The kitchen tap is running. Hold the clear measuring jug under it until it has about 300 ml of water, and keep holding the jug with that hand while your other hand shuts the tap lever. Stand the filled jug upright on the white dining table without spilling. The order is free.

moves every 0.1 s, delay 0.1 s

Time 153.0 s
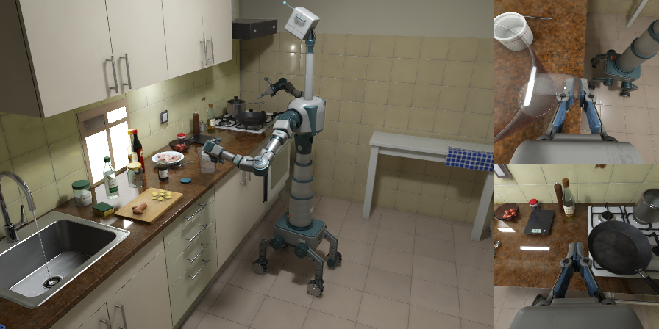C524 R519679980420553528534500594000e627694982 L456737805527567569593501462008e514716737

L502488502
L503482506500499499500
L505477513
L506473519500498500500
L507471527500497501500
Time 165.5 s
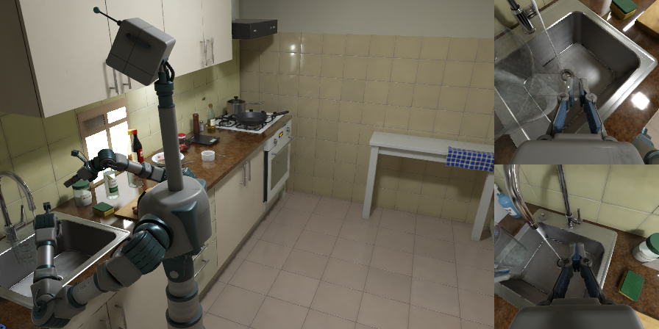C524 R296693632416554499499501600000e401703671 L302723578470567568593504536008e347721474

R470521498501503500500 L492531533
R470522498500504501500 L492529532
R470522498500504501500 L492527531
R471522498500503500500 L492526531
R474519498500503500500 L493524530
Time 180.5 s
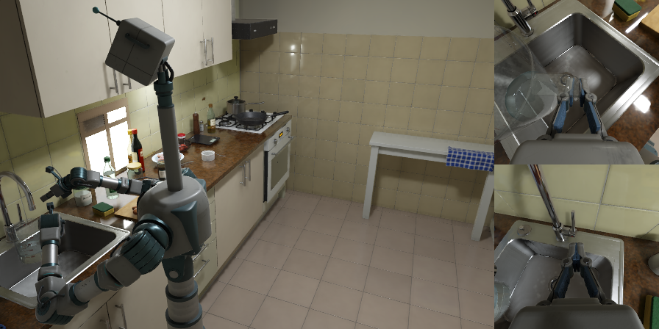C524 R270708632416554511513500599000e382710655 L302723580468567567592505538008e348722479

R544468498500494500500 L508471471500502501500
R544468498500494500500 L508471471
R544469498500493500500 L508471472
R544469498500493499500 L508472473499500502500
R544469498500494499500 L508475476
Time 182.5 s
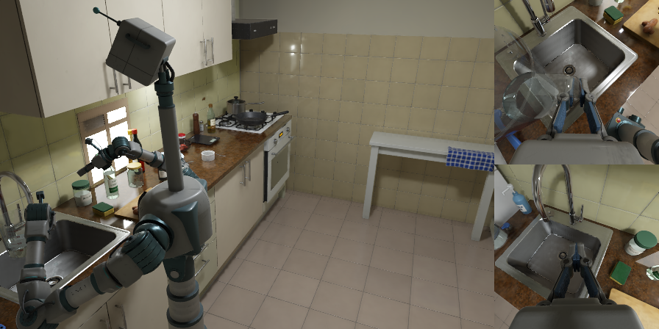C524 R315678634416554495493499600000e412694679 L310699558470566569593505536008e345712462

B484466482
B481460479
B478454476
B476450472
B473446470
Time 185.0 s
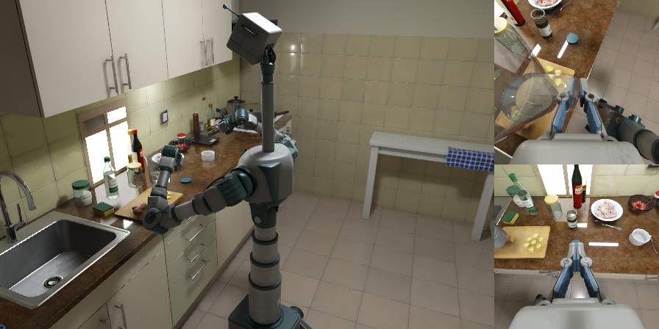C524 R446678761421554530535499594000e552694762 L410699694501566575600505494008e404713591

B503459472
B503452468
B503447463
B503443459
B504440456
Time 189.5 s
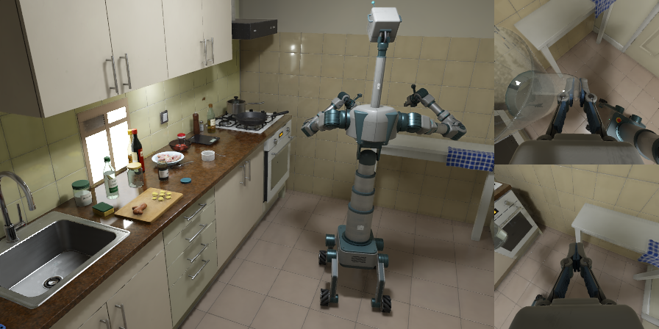C524 R778679916496553584600500505000e818694818 L702699922569567528533506406008e602713887

B503497497
B506497498
B514493495
B522489492
B529485489
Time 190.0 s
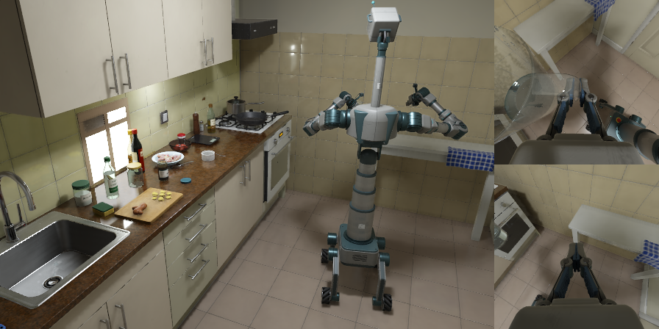C524 R780678917498553585600499503000e823694820 L704699924570566528532506406008e608713893

B536480487
B542477484
B548476482
B552474480
B556472479
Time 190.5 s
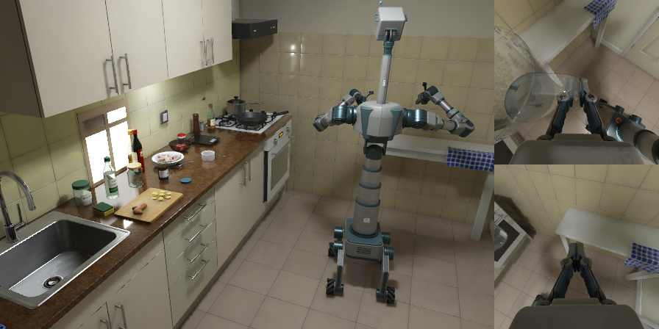C524 R803678930502553585600500498000e838694829 L727699941571567524527506404008e629712915

B558470478
B560469477
B561468477
B562468476
B560468477
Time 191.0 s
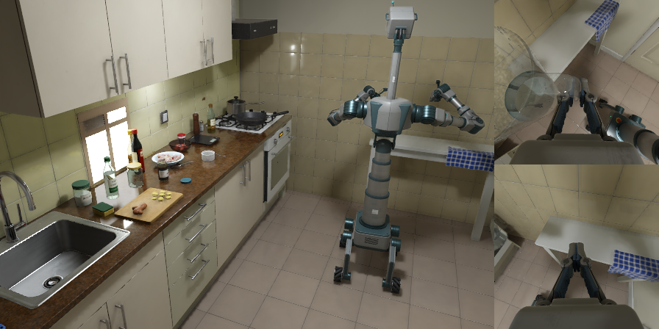C524 R839678950510553584599500488000e862694844 L765699968573567517518506402008e661712948

B558470478
B555471479
B551474480
B545476483
B540479485
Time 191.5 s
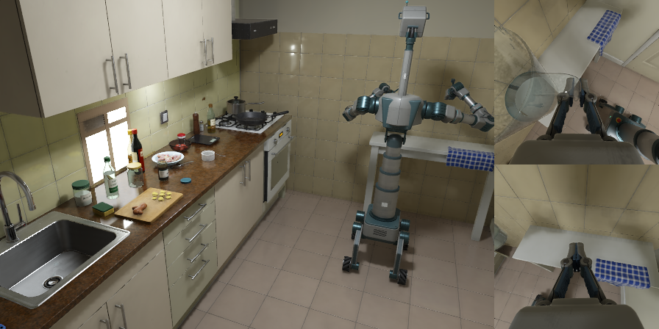C524 R873679964517553583598500480000e888694856 L801699988573567511509506401008e695712977

B534482487
B527487489
B520490492
B513494495
hold
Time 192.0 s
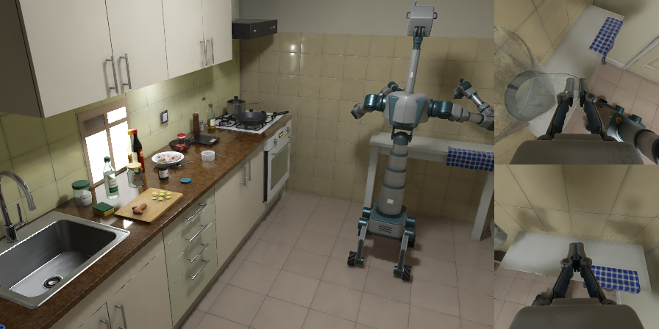C524 R890679969520553582597500476000e902694863 L819699997574567508505506400008e715713991

hold
hold
hold
hold
hold
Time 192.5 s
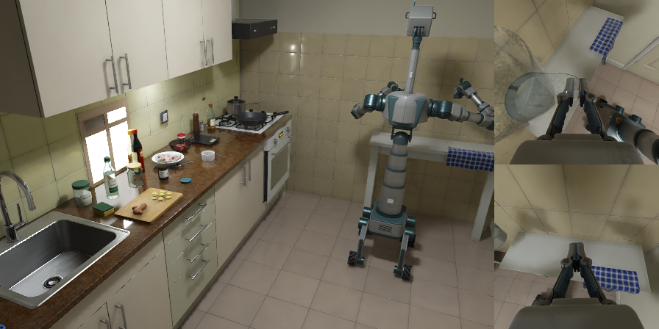C524 R890678970520553582597500476000e903694864 L818699997574567508505506400008e716713993

hold
hold
hold
hold
L499503501502499500500
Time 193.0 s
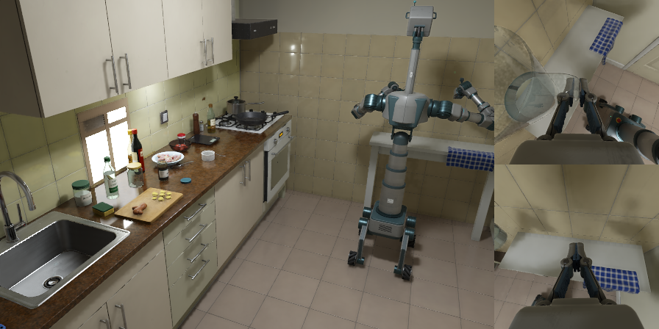C524 R890679969520553582597500476000e903694863 L819699997574567508505506400008e716712993

L501510503502498500500
L504520506501496500500
L506530509501493500500
L508538512501492500500
L509543514501491500500
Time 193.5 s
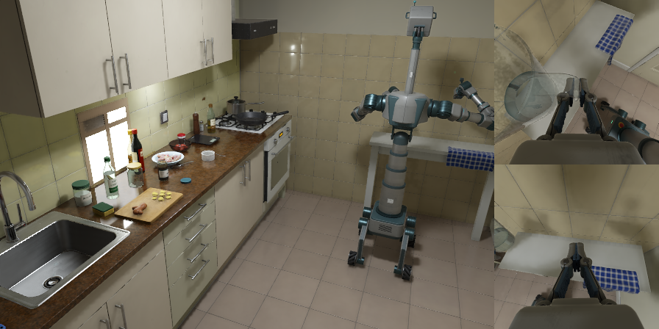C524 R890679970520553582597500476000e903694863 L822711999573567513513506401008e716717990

L510546514501490500500
L510546513501490500500
L509545513501490500500
L509545513502490500500
L508543512502491500500
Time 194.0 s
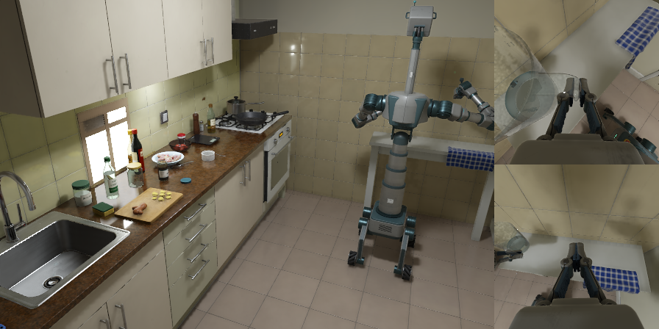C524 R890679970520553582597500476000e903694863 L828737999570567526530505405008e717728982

L507541510501493500500
L505536508501496500500
L503532506502497501500
L502527503
L501521501
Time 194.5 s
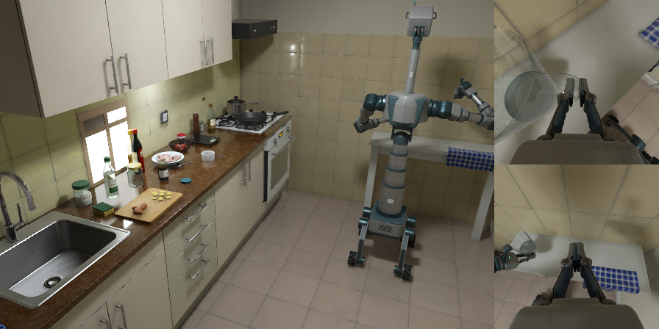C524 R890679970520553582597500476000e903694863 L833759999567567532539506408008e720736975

L500515500
L499510500
L498507500
L498505499501500500500
L498503499
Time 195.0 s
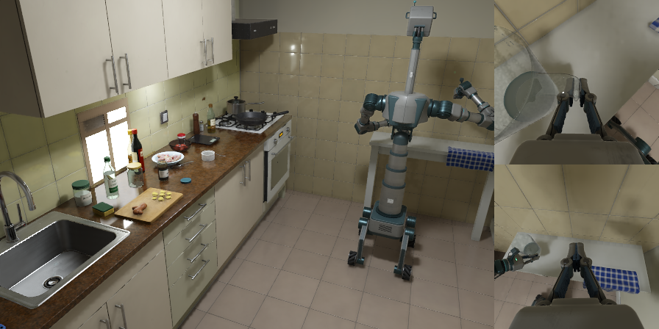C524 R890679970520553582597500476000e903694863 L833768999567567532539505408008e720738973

L498501499
hold
hold
L498501500499500500520
L498500500
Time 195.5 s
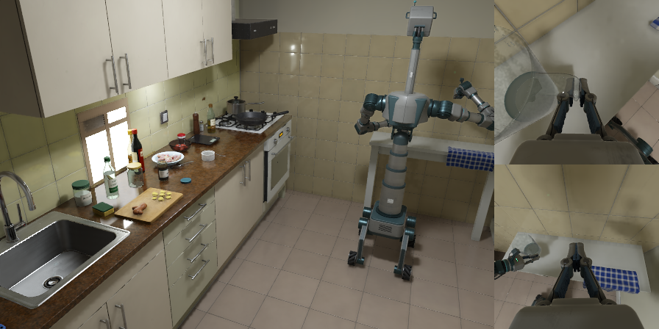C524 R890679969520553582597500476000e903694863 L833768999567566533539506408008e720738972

L498500500500500500500
L499498499
L497496498
L495494497
L490490496
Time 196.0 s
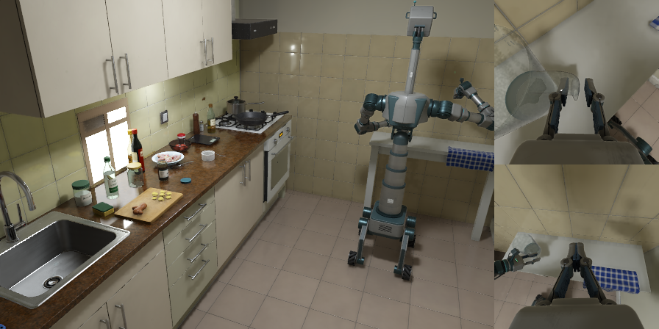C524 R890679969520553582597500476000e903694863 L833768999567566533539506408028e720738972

L486485494
L482481491
L478478489500500500540
L474474487500500500540
L471471486500500500540
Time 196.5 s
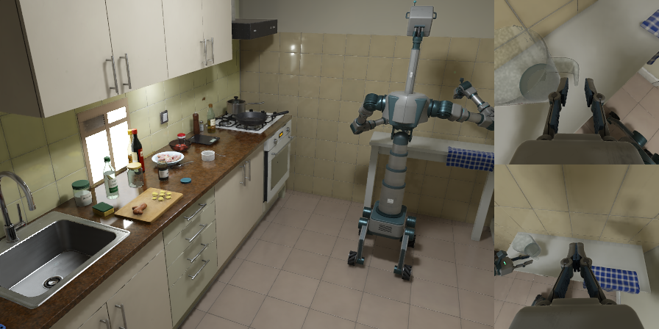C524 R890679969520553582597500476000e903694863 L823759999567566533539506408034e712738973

L469469485500500500540
L469469485500500500537
L475475488
L484483492
L492491496
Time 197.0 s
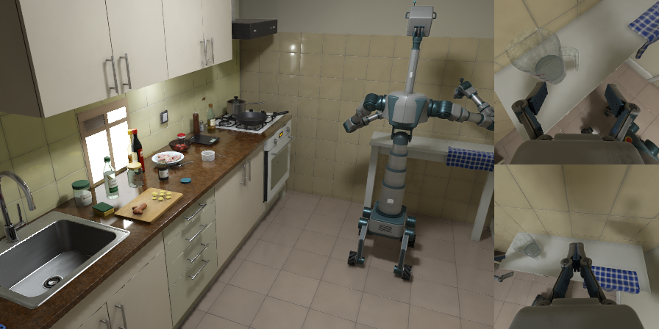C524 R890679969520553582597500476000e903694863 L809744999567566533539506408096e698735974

hold
hold
hold
hold
hold
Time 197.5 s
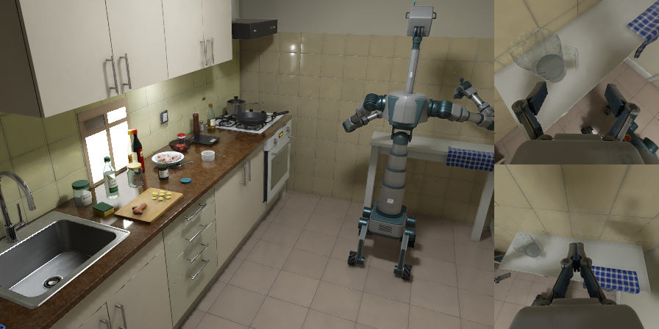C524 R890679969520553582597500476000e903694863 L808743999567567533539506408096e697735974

L499499499
hold
L500499500
L499499500
hold
